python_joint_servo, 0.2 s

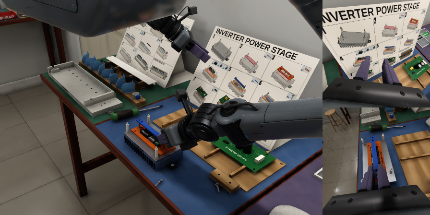R joints 33 36 -102 106 -2 -18 -148, 231 55 84, 12 76 -64, 99 -16 0, 14. L joints 76 53 -119 101 0 -9 -102, 549 170 207, 54 -55 -64, -71 -70 0, 34. Torso joints 593. Base. Camera -281 -431 601, 62 60 -51, 70 -72 -1
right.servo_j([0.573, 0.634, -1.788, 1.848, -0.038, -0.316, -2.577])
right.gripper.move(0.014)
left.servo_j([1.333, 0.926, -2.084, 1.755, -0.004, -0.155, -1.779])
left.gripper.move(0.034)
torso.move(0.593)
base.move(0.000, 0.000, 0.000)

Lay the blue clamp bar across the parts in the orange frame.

right.servo_j([0.570, 0.632, -1.788, 1.841, -0.035, -0.309, -2.580])
right.gripper.move(0.000)
